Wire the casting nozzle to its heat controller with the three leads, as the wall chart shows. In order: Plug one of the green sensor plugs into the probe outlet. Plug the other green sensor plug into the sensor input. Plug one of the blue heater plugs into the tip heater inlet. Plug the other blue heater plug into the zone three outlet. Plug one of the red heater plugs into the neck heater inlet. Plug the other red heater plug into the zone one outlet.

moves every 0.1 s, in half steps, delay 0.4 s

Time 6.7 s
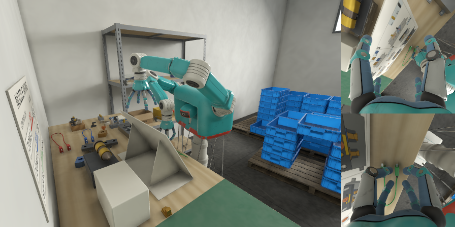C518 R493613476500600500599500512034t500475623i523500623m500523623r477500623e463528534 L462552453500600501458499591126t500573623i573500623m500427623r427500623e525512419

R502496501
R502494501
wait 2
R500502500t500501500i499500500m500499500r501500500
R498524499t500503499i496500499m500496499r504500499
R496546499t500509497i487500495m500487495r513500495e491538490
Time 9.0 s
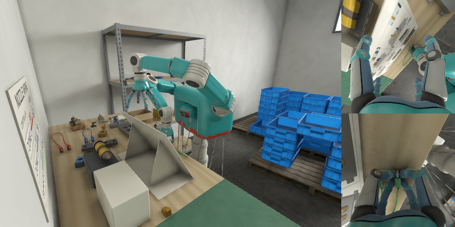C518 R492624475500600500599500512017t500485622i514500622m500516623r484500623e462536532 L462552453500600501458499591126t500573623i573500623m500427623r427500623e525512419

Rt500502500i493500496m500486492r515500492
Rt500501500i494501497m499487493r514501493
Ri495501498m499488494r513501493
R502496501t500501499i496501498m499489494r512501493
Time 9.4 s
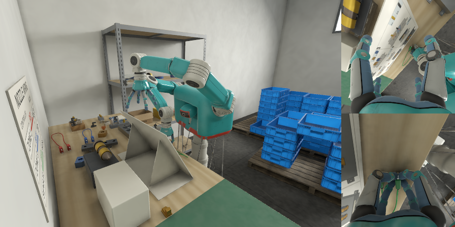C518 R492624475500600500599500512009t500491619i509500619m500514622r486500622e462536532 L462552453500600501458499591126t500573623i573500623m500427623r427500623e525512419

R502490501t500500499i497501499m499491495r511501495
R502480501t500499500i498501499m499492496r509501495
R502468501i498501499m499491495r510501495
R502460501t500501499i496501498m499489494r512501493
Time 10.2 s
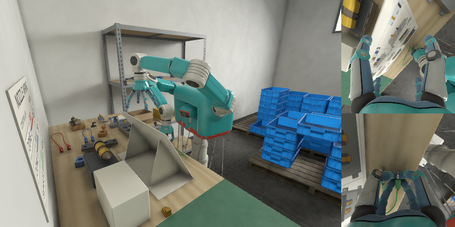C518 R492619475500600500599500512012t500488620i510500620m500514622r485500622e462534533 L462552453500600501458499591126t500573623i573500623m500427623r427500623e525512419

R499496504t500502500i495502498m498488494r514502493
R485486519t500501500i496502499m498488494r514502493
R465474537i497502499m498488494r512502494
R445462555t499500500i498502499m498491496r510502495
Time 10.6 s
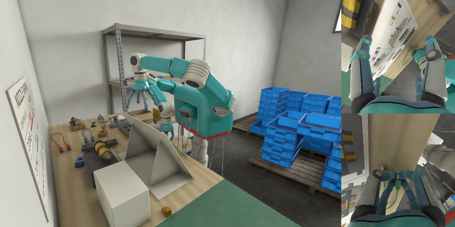C518 R492617475500600500599500512011t500489620i510500620m500514622r485500622e462532534 L462552453500600501458499591126t500573623i573500623m500427623r427500623e525512419

R435458566t500499500i500502499m498493496r509502495
R431460571t500498501i501502500m498494497r508502496
R431464573t500498501i502502501m498494497r507502497
R429466574t499500500i499502500m498491496r510502495
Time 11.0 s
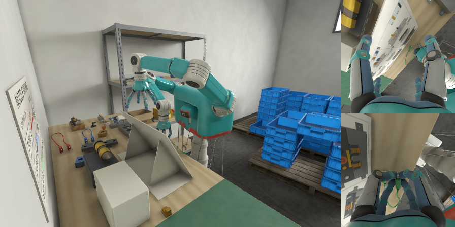C518 R487614480500600500599500512012t500489621i510500621m500514622r485500622e459530538 L462552453500600501458499591126t500573623i573500623m500427623r427500623e525512419

R429468574t500503498i495500497m500492496r509500496
R427468574t500500499i499500499m500496498r505500498
R429470574i499500499m500495498
R431474573t500501499i496500498m500492496r509500495
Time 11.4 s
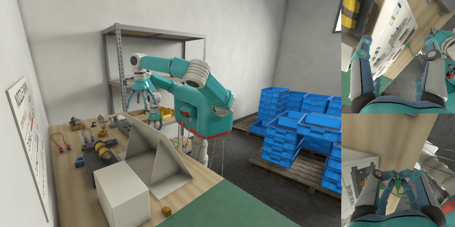C518 R472606495500600500599500512014t500487622i512500621m500514622r485500622e450523556 L462552453500600501458499591126t500573623i573500623m500427623r427500623e525512419

R433476571t500506497i491500495m500487493r513500493
R436482568t500508496i489500493m500484491r516500491
R439486565i488500493m500484491r517500490
R441490564i489500494r517500491
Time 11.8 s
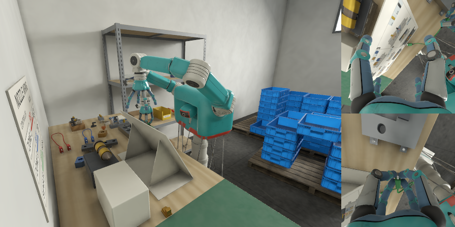C518 R456600511500600500599500512014t500487621i511500620m500515622r485500622e444521576 L462552453500600501458499591126t500573623i573500623m500427623r427500623e525512419

R443492564500500500500t500505498i490500495
R442494566t500504498i491500495m500485492r516500491e508506560
R441494564r515500492e511504553
R441492564t500503498i492500496m500486493
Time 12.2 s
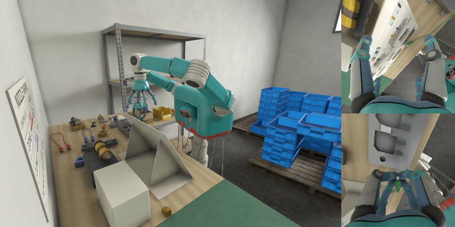C518 R442597526500600500599500512011t500490620i509500619m500514621r485500622e443522594 L462552453500600501458499591126t500573623i573500623m500427623r427500623e525512419

R443494564i493501496m500487493r514501493
R442494566t500502499i493501497m500488494r513501494
R443492564i494501497r513501494
R449494556i494501497r513501494
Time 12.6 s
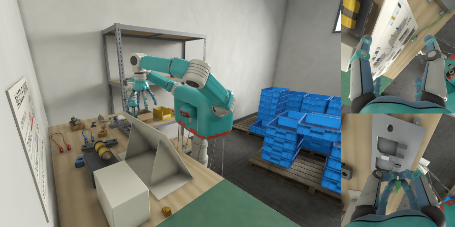C518 R429596539500600500599500512011t500490620i509500620m500514621r485500622e445523607 L462552453500600501458499591126t500573623i573500623m500427623r427500623e525512419

R460494544i494501497r512501494
R476496525t500502499i494501497m500489495r512501494
Ri495501497m499490495r511501494
Rt500501499i495501497r511501494
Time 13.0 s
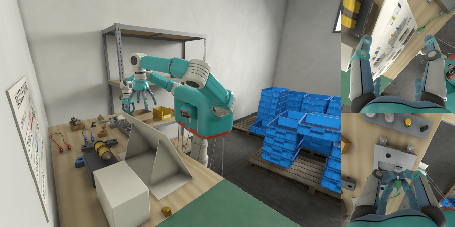C518 R416595553500600500599500512011t500489620i510500620m500514621r485500622e447526617 L462552453500600501458499591126t500573623i573500623m500427623r427500623e525512419

Ri495501497r511501494
R502496501i495501498r510501495
Rt500502499i494501497m499489495r512501494
R503498495500496500500t500504498i492501495m499487493r514501492
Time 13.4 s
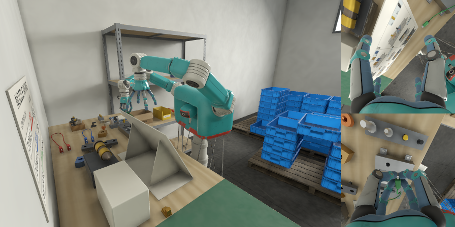C518 R411595558500600500599500512011t500489620i510500620m500514622r485500622e447527620 L462552453500600501458499591126t500573623i573500623m500427623r427500623e525512419

R507504467500480500500i492501495m499487493r514501492
R511510437500462500500i492501495m499487493r514501492
R515514413500448500500t500503499i493501496m499487493r514502493e474500430
R517516404500440500500i493502496m499487493r514502493
R518516401500436500500i493502496m499487493r514502493
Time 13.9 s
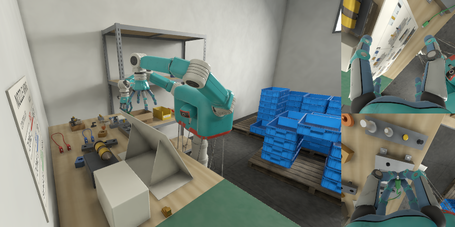C518 R412595557500600500599500513011t500489620i510500620m500514622r485500622e447527619 L462552453500600501458499591126t500573623i573500623m500427623r427500623e525512419

R520518399500436500500i493502496m499488493r513502493
R520520399500436500500t500502499i494502497m499488494r513502494
R520520399498436501500i494502497m499489494r512502494
R521524403498436501500i495502497m499489494r512502494
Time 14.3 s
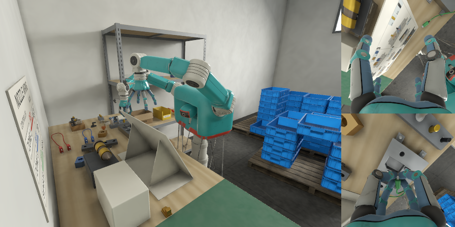C518 R414598540500600500589500546011t500489620i509500620m500514621r485500622e442528606 L462552453500600501458499591126t500573623i573500623m500427623r427500623e525512419

R523528404498436501500t500501499i495502497m499490495r511502494
R524530408500438500500i495502497m499490495r511502494
R524534408500438500500i495502497m499490495r511502494
R523534411498436501500t500502499i494502497m499489494r512502494
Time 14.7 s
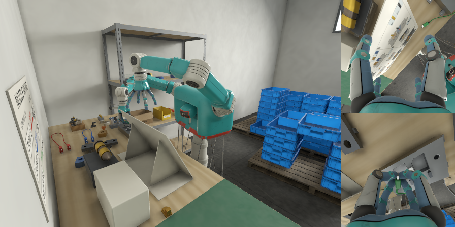C518 R418603519500600501557499582011t500489620i510500620m500514621r485500622e438533587 L462552453500600501458499591126t500573623i573500623m500427623r427500623e525512419

R522536421498440501500t500503498i493502496m499487493r514502493
R516534439499456502500t500504498i492502496m499487493r514502492
R512534461501476502500i492502496m499486493r515502492
R505534482500490500500i491502495m499486492r515502492
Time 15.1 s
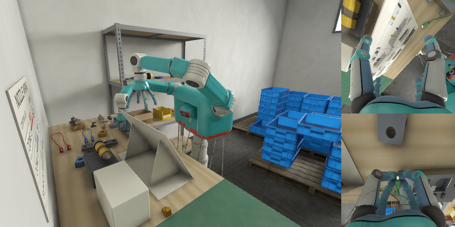C518 R423610498501600501514499599012t500489620i510500620m500514621r485500622e439541567 L462552453500600501458499591126t500573623i573500623m500427623r427500623e525512419

R502536493i493502496m499489494r512502494
R500522500t500501500i498501499m500496499r504501499
Rt500499500i501500500m500501500r499500500
Rt500498500i502500500m500502500r498500500
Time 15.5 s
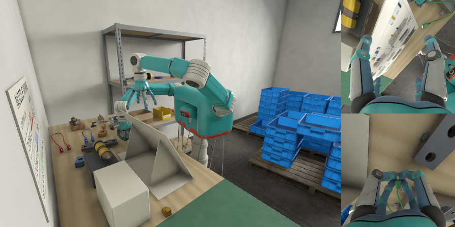C518 R427618485500600501481499598011t500489620i510500620m500514621r485500622e443549554 L462552453500600501458499591126t500573623i573500623m500427623r427500623e525512419

Rt500496500i503500500m500503500r497500500
Rt500496500i504500500m500504500r496500500
Rt500491502i510500502m500508501r492500500
Rt500491502i511500502
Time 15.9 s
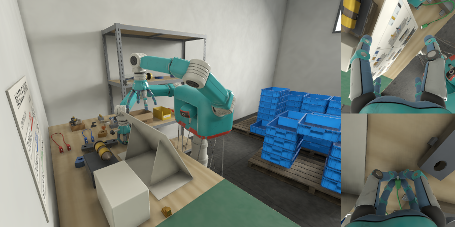C518 R426624484500600500480500598013t500489620i510500620m500515622r484500622e444553552 L461552453500600501458499591126t500573623i573500623m500427623r427500623e525512419

Ri509500503r495500501
Rt500496502i506500502
Rt500498501
Rm500501500
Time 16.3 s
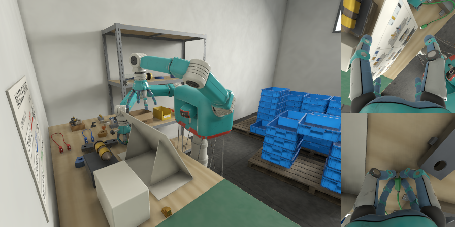C518 R426624484500600500480500598022t500483621i515500620m500519622r480500622e444553552 L462552453500600501458499591126t500573623i573500623m500427623r427500623e525512419

Rt500499500
Ri501500500
hold
hold
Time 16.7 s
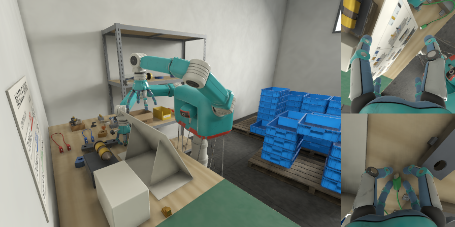C518 R427624484500600500480500598035t500476623i524500623m500524623r475500623e443553552 L462552453500600501458499591126t500573623i573500623m500427623r427500623e525512419

R502472501t500498500i502500500m500502500r499500500
R503446503
R506430513t500499500m500501500
R509426526e494446529
R512418544
R518412557
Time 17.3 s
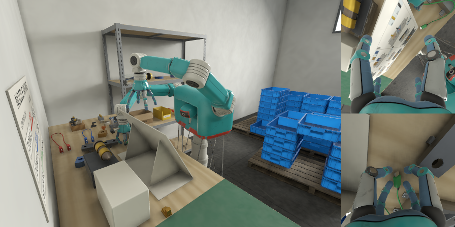C518 R427620484500600500480500598038t500474623i526500623m500526623r474500623e443551553 L461552453500600501458499591126t500573623i573500623m500427623r427500623e525512419

R522410564
R520408563
R520410563
R519416559
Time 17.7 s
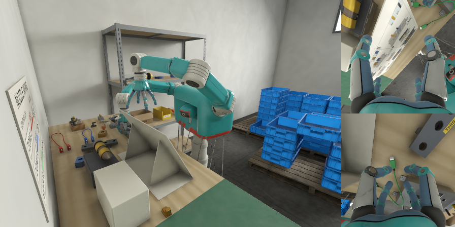C518 R428604491500600500480500598039t500474623i527500623m500526623r474500623e442540559 L462552453500600501458499591126t500573623i573500623m500427623r427500623e525512419

R518428551
R513444538
R508468521
hold
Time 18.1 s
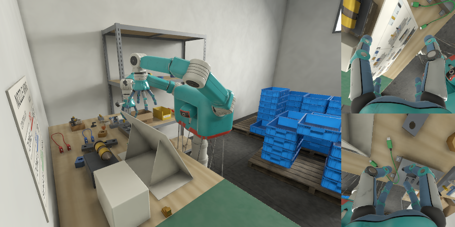C518 R432585504500600500480500598039t500474623i527500623m500526623r474500623e441528575 L462552453500600501458499591126t500573623i573500623m500427623r427500623e525512419

hold
hold
L502496501
R502490501e498498501 L502488501e497502497
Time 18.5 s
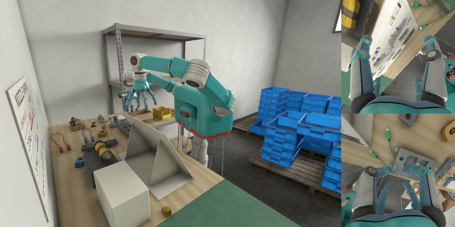C518 R434576511500600500480500598039t500474623i527500623m500526623r474500623e443522583 L462552453500600501458499591126t500573623i573500623m500427623r427500623e525512419

R502476501e496494501 L502476501e492498494
R502462499e494486500 L502462501e492488494
R502450499e496478499 L502450501e493478496
R502444501e496472499 L502444501e492472500
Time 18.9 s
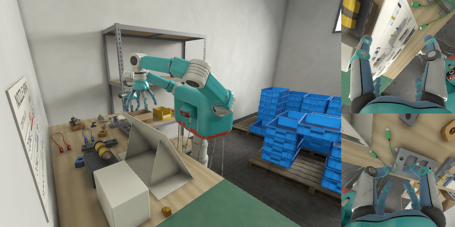C518 R434576511500600500480500598039t500474623i527500623m500526623r474500623e443522583 L462552453500600501458500591126t500573623i573500623m500427623r427500623e525512419

R502448501e498470499 L502448501e494470500
R501456502e498470499 L502454501e496468499
R500454500e498468499 L501454502e496468499
R502454501e498468501 L501454502e496466499
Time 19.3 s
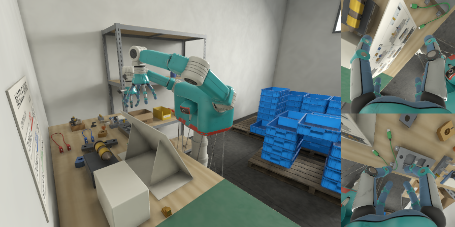C518 R434567510500600500480500598039t500474623i527500623m500526623r474500623e442519583 L462543454500600501458499591126t500573623i573500623m500427623r427500623e523509418

R502454501e498466501 L502456501e498466499
R502456501e498468499 L502456501e498466499
R502454499e498468499 L502454499e496466499
R502454499e498468499 L502454499e496468499
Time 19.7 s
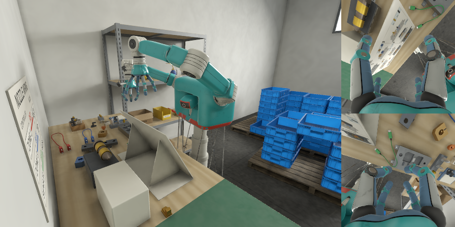C518 R434557510500600500480500598039t500474623i527500623m500526623r474500623e441513583 L462533454500600501458499591126t500573623i573500623m500427623r427500623e522502418

R501458502e498472499 L502458501e495472497
R502470501e496478499 L501470502e495478495
R502484501e496492499 L500484500e495492495
R502494499
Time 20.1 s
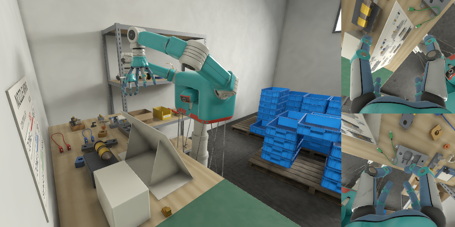C518 R434548510500600500480500598039t500474623i527500623m500526623r474500623e441505582 L462524453501600501458499591126t500573623i573500623m500427623r427500623e521495418

L502498501
hold
hold
hold
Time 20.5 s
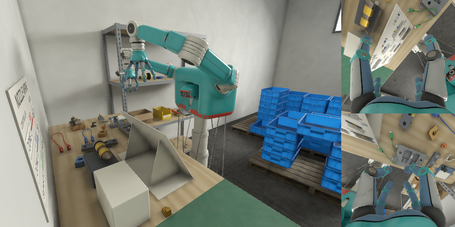C518 R434543511500600500480500598039t500474623i527500623m500526623r474500623e440501582 L461519453500600501458499591126t500573623i573500623m500427623r427500623e520490418

B499500504
B498500511
B497500522
L506496500 B495500532
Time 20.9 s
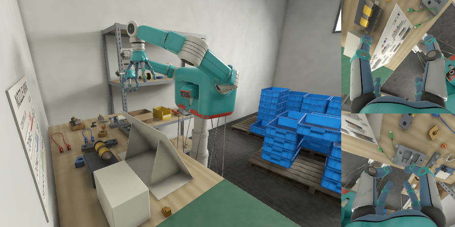C518 R434543510500600500480500598039t500474623i527500623m500526623r474500623e440501582 L462519454500600501458499591126t500573623i573500623m500427623r427500623e520491418

B493501541
R502496499500498500500 B492503548
L502498499 B491504556
R501498498 B489506566
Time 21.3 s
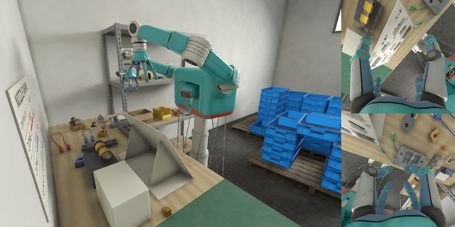C518 R436543507500600500476500597039t500474623i527500623m500526623r474500623e439501580 L465519451501600501454499589126t500573623i573500623m500427623r427500623e524491417

L501498498 B488507575
B487509584
L502496499 B486511590
R500498500 B486513596
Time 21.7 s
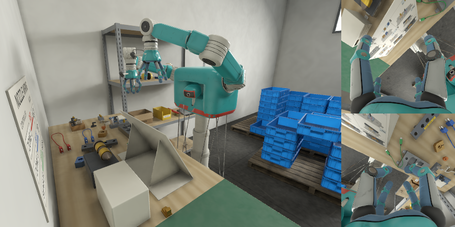C518 R442543495500600500463500593039t500474623i527500623m500526623r474500623e436501568 L479519443500600501443499582126t500573623i573500623m500427623r427500623e540491417

L502498499500498500500 B486515602
L502498499 B487517604
R502498499 B487520606
B488522605
